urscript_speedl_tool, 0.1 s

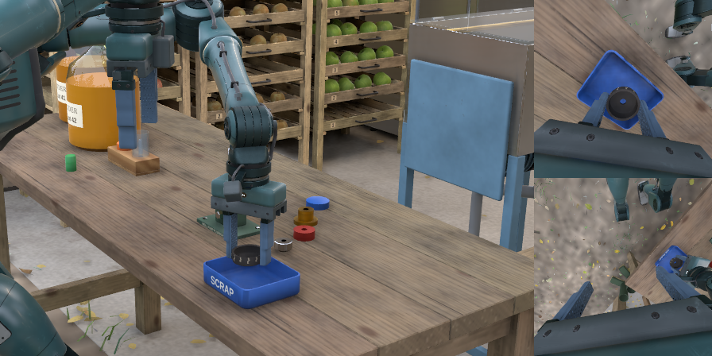R -158 295 1089, 1 100 0, 9 0 100, 110. L -23 562 1307, 0 100 0, -88 0 47, 50. Base. Camera 622, 0 32 95, 100 -1 0

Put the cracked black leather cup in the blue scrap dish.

speedl(in_tool([0.000, 0.000, 0.000, 0.00, 0.00, 0.00]), a=5) # right
rq_move(0) # right
speedl(in_tool([-0.007, -0.012, 0.058, 0.00, 0.00, 0.00]), a=5) # left
rq_move(148) # left
set_base([0.000, 0.000, 0.00])
